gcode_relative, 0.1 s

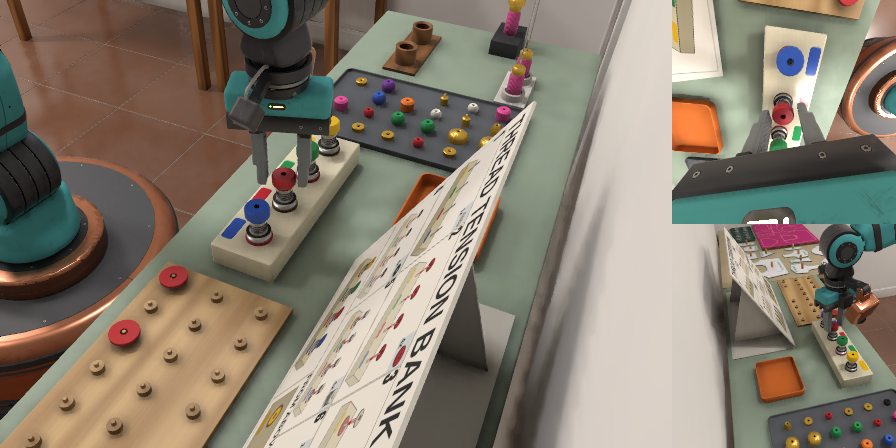R 639 151 83, 0 0 -100, -77 -64 0, 37. Camera 1079 -226 536, -50 54 -68, 72 70 2

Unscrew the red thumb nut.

G91 G1 X0.0 Y0.0 Z0.0 A0.2 B-0.1 C-11.4 S37.0
